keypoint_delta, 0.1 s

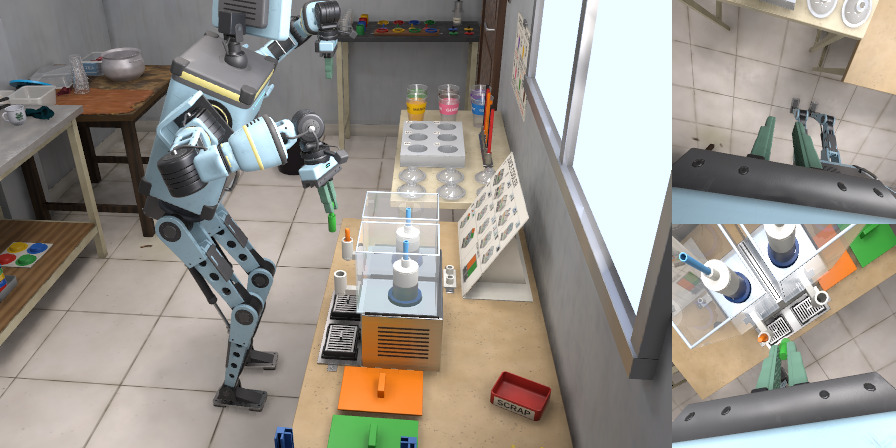R -36 767 1426, 23 97 -12, -49 1 -87, 10. L -44 690 2255, 0 100 0, -13 0 -99, 25. Base. Camera 1109, -2 50 87, 100 3 0

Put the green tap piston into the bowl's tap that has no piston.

R506499446496500491507500509 L501500500 B500500500
